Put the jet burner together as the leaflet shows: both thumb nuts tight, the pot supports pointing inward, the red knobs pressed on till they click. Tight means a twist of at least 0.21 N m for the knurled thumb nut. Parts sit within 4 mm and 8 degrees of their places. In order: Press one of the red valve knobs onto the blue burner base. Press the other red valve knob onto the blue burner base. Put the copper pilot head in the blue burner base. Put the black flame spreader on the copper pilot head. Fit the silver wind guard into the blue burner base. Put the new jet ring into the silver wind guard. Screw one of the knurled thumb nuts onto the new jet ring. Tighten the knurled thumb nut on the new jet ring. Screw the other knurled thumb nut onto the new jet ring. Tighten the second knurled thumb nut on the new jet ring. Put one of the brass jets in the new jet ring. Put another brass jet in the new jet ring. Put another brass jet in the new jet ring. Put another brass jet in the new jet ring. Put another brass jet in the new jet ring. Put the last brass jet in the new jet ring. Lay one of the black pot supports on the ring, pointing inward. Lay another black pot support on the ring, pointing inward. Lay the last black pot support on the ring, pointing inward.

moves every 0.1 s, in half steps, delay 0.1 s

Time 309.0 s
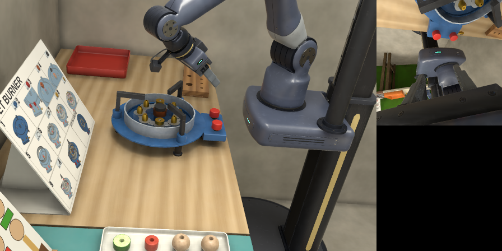C531 R528613507559571538446499584060e553526523

hold
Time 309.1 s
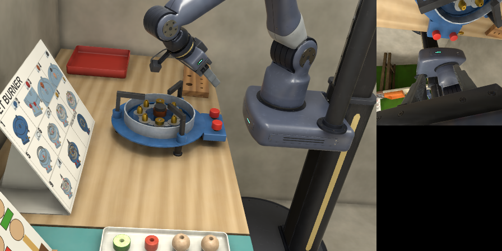C531 R528613507559571538446499584060e553526523

done
